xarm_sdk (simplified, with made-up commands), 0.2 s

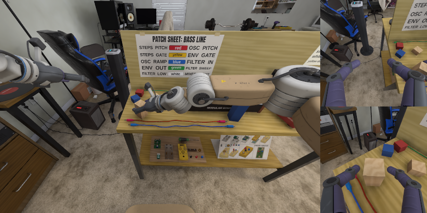R 524 92 73, 54 63 -56, 76 -65 0, 61, tips 0 -39 146, 0 38 146. L 500 319 220, 81 -3 -59, -3 -100 0, 60, tips 0 39 146, 0 -38 147. Base. Head 0 41. Camera 121 2 422, 75 0 -66, 0 -100 0
right.set_servo_cartesian([524.1, 91.7, 73.2, 179.7, -56.1, 49.7])
right.set_gripper_position(408)
right.move_thumb(0.0, -38.9, 146.3)
right.move_index(0.0, 38.2, 146.4)
left.set_servo_cartesian([500.4, 319.4, 219.6, -180.0, -53.9, -1.9])
left.set_gripper_position(407)
left.move_thumb(0.0, 38.9, 145.9)
left.move_index(0.0, -38.0, 146.8)
base.move(0.0, 0.0, 0.0)
head.move(0.0, 41.3)

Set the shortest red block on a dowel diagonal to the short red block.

right.set_servo_cartesian([524.4, 91.3, 72.3, 180.2, -56.3, 49.3])
right.move_thumb(0.0, -39.1, 146.2)
right.move_index(0.0, 38.1, 146.4)
left.set_servo_cartesian([500.3, 319.3, 219.7, -179.9, -53.9, -1.9])
left.set_gripper_position(408)
left.move_thumb(0.0, 39.5, 146.0)
left.move_index(0.0, -38.0, 146.1)
